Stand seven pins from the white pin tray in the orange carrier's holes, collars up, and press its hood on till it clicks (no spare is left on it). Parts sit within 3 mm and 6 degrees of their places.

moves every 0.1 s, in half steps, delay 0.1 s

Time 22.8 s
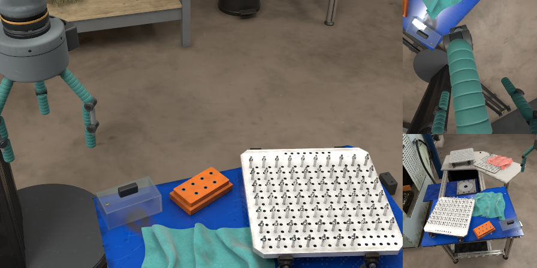C539 R440648432500600500528499404128e426531470

hold
B505500500
B519500500
B534500500
B543500500
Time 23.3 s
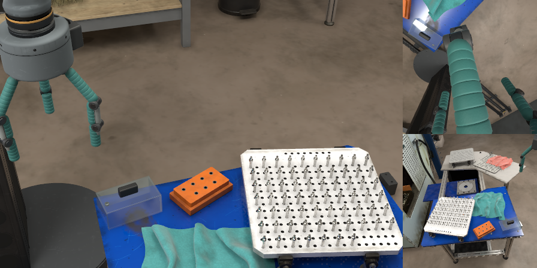C539 R444648433501600500528499404128e429531471

B542500501
B531500501
B513500500
hold
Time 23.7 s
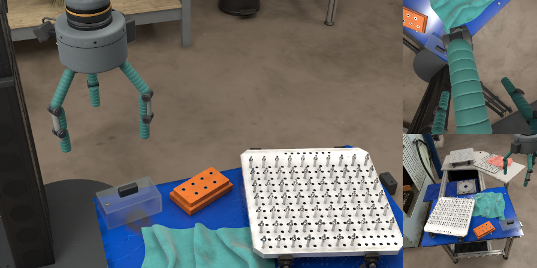C539 R462648438500600499529499404128e446531476

hold
hold
hold
hold
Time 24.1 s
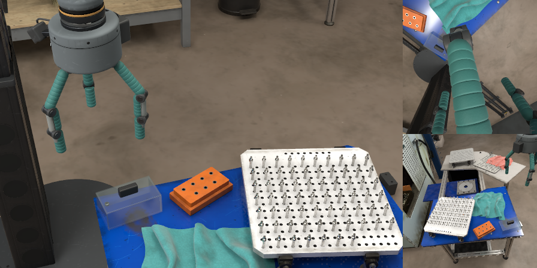C539 R460648437500600500528499404128e446531476

hold
hold
R518506511500508500460
R542514523500516500460
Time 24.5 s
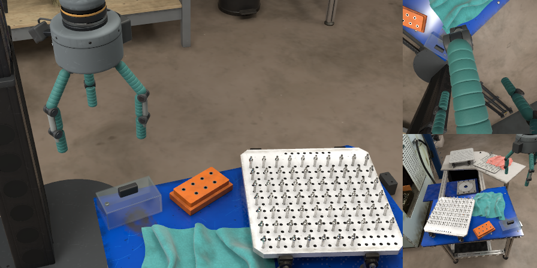C539 R460648437500600499527499404128e446531476

R563526536500518500460
R576536544500518500460
R581542547500518500460
R581542547500518500460
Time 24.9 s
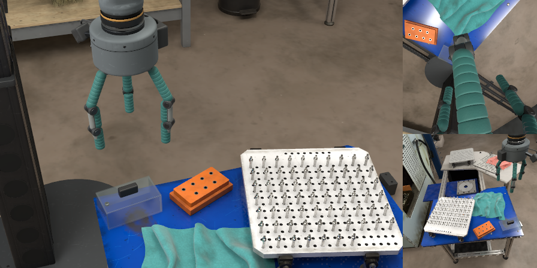C539 R474655446500600500514500401104e456534477

R579542547500518500460
R580542545500518500460
R580544545500518500460
R579546547500518500460
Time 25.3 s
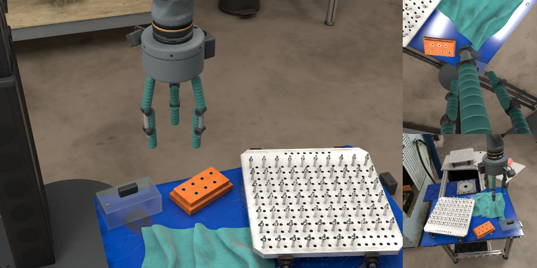C539 R492664456499600500500500400068e471540480

R578546544499518498460
R578548544499518498461
R576550544500518498500
R576552544500518498500
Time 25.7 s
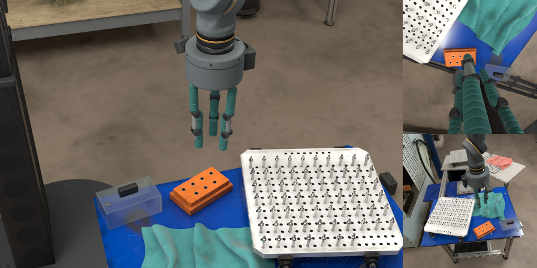C539 R509675466499600500486500401032e487548485

R572556541499518498500
R567558537498518500500
R550554529500518500500
R531542518500516498500
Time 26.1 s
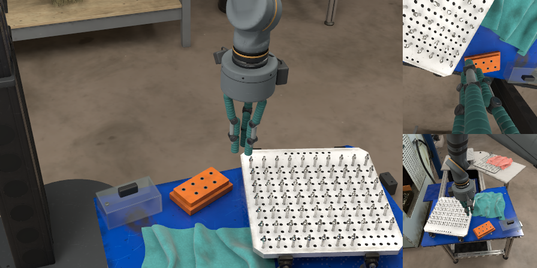C539 R524687474499600500472500404015e500560491

R511524507499510498500
hold
R500498498500500498500
hold
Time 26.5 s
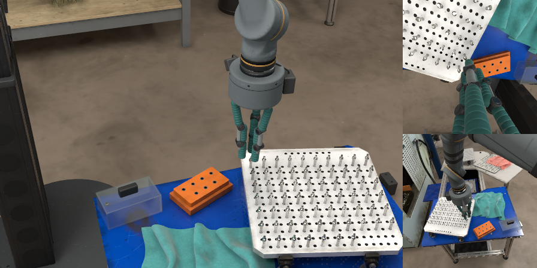C539 R526692476500600500466500406015e504566493

hold
R509522498
R517544498
R513550499
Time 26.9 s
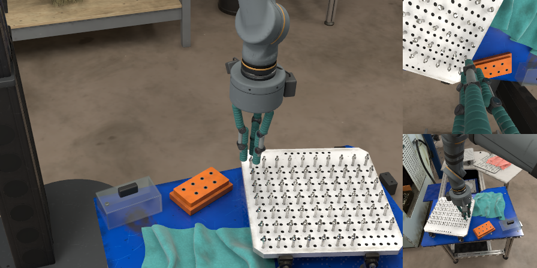C539 R527695476500600500466500406015e504568492

R505542497
R500530498
R500520500
R500512500
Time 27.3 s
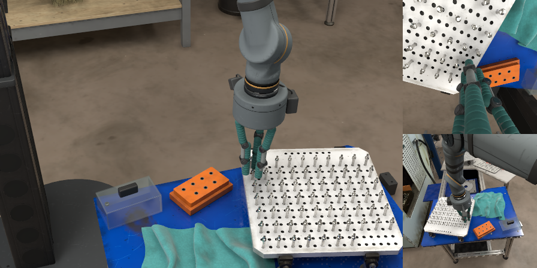C539 R529703475500600501467500406015e506577492

R500508500
hold
hold
R500498500500500500485
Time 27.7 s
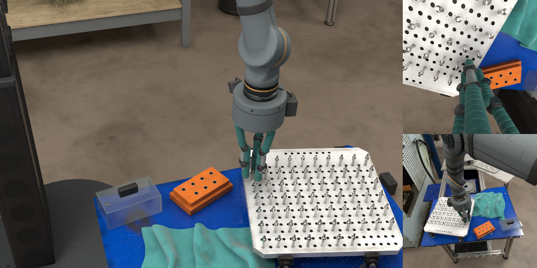C539 R529704475500600500467500406015e506579492

hold
R500500500
hold
hold
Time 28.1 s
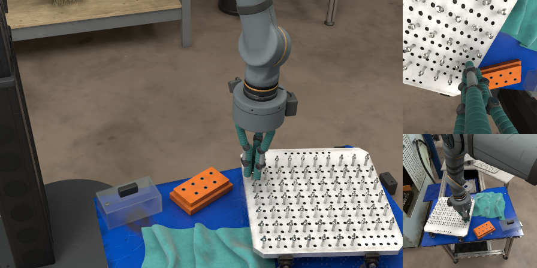C539 R529704475500600500467500406008e506578492

hold
R500498500
R500480500
R494462500
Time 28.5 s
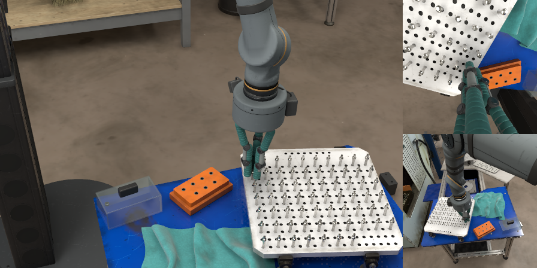C539 R529704475500600500467500406007e506578492

R463472499
R431496497
R412512497
R408516498
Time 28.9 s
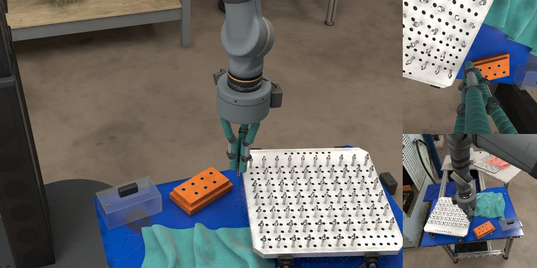C539 R519700475500600500467500406007e503571489

R408520498
R410520498
R422520497
R442518500
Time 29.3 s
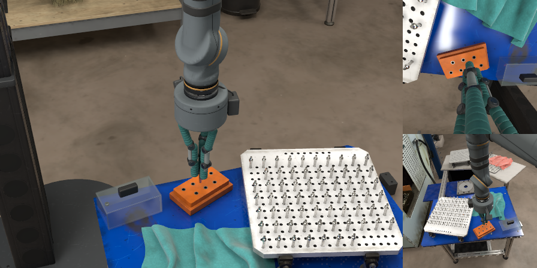C539 R499704474500600500467500406007e495571481

R467512500
R486508499
hold
hold
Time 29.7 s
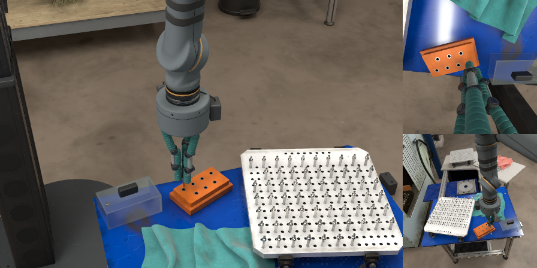C539 R493706474500600500467500406007e491573476

hold
hold
R500502500
R500506498
R500508498
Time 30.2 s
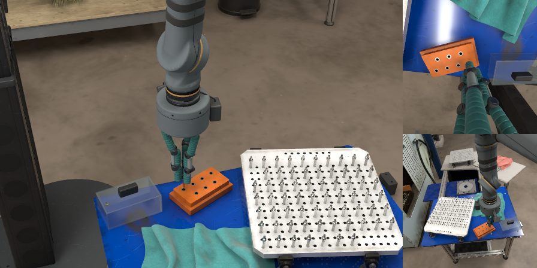C539 R493707474500600500467500406007e491574476

R500508498
R500510500
R500512500
R500500500
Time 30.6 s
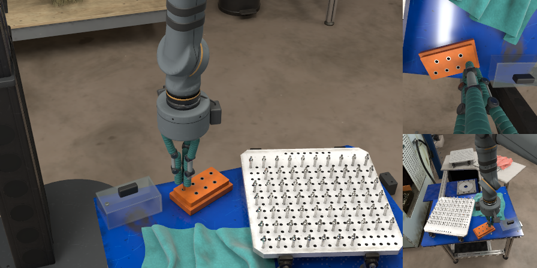C539 R493708474500600500467500406007e491576476

hold
hold
hold
hold
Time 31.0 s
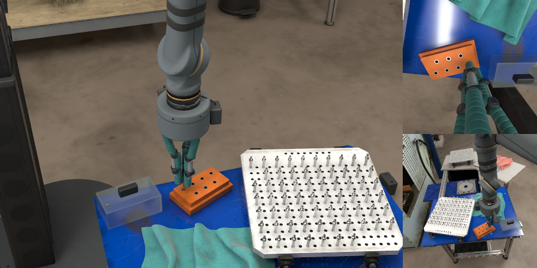C539 R493708474500600500467500406007e491575476

hold
hold
R498498501
R498496501
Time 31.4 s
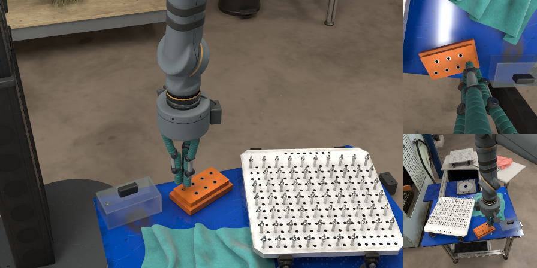C539 R493708474500600500467500406007e491576476

R500498500
hold
R500506500
R500510500
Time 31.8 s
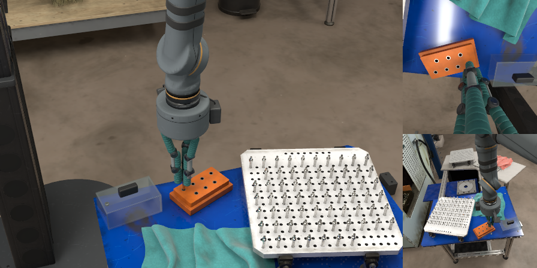C539 R493708474500600500467500406007e491575476

R500512500
R500510500
R500510498
R500510500
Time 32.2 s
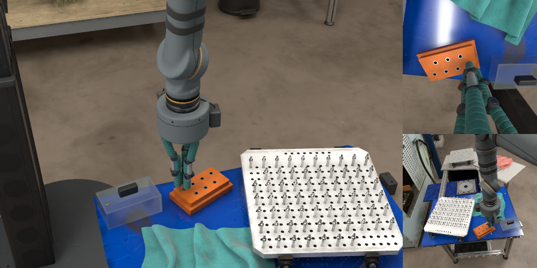C539 R493710474500600500467500406007e491577475

hold
hold
R500500500
hold
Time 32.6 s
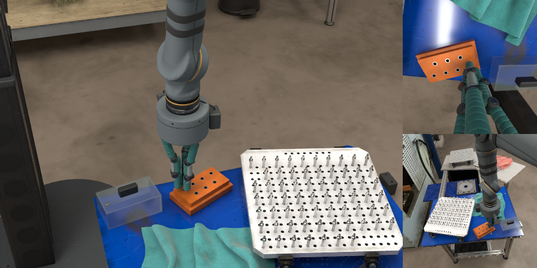C539 R493711474500600500467500406007e491579475

hold
hold
hold
hold
R500500500500500500510
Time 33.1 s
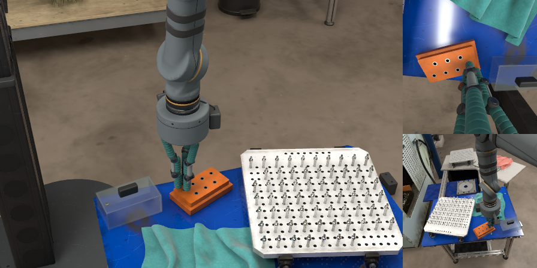C539 R493711474500600500467500406007e491578475

R500500500500500498508
hold
hold
R500488500
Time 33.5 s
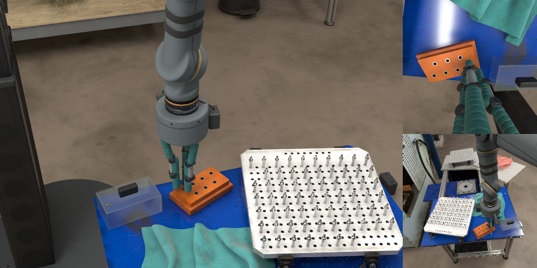C539 R493711474501600500467500406015e491578475

R500466500
R519452507
R551450517
R577460523500500502500
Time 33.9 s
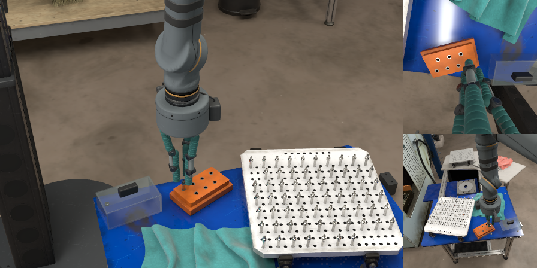C539 R494705474501600500466500406015e491572477

R590472527
R596482528
R600486529
R592492527
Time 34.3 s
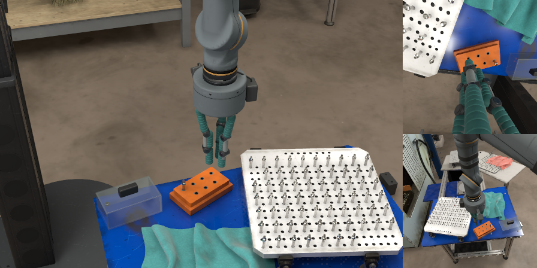C539 R512698480500600500466500406015e501567489

R571498522
R544502513
R519502505
R504500501
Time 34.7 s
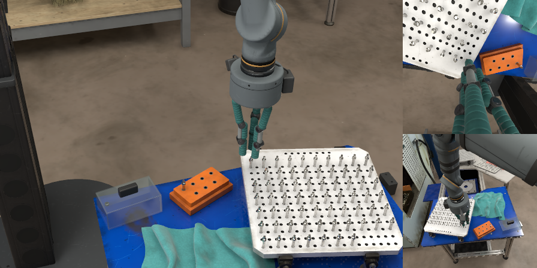C539 R528697485499600500466500406015e508569498

hold
hold
R498518500
R498534501
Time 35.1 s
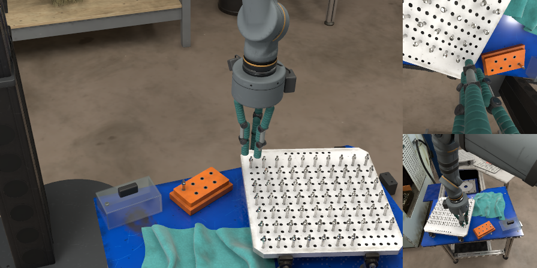C539 R529697485500600500466500406015e508569498

R500532500
R500522500
R500512500
R500506500
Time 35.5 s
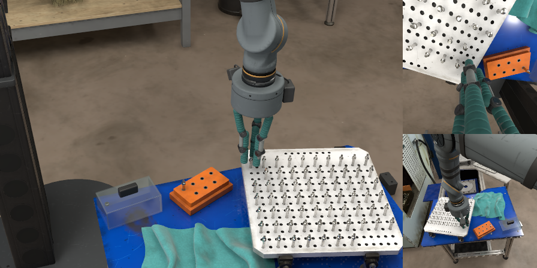C539 R528703485500600500466500406015e509575497

hold
hold
R500500500500500500485
hold
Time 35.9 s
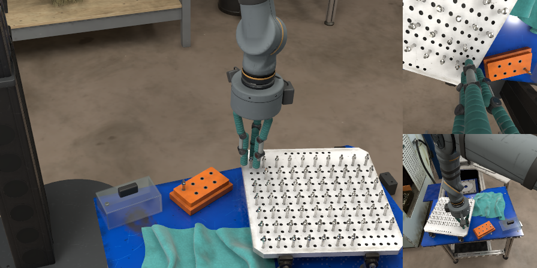C539 R528704485500600500466500406015e509576497

hold
hold
hold
hold
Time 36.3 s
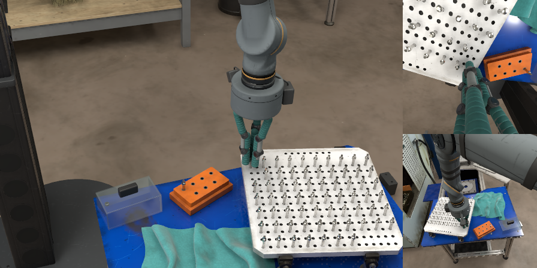C539 R528704485500600500466500406007e509576497

hold
hold
R500496500
R500478500
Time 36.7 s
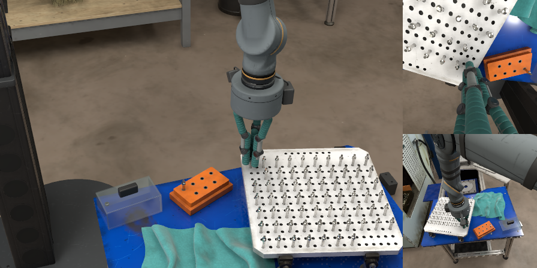C539 R528704485500600500466500406007e509576497

R494464500
R468474494
R439496487
R424512481
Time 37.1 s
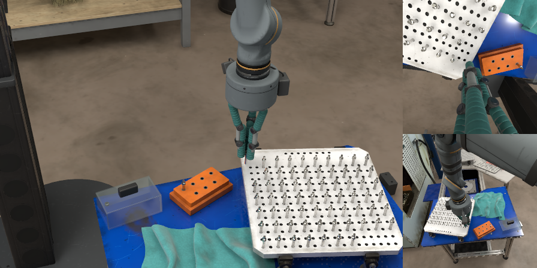C539 R524699484500600500466500406007e508570497

R422516481
R420520482
R423522485
R435520488
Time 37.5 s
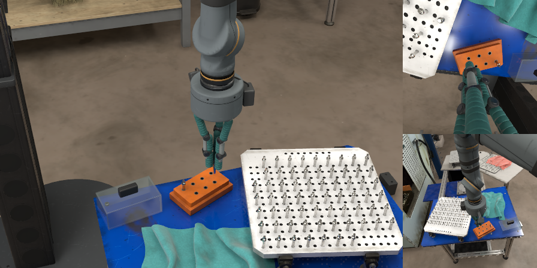C539 R507703480500600500466500406007e501570487

R451518492
R471512493
R488508497
hold
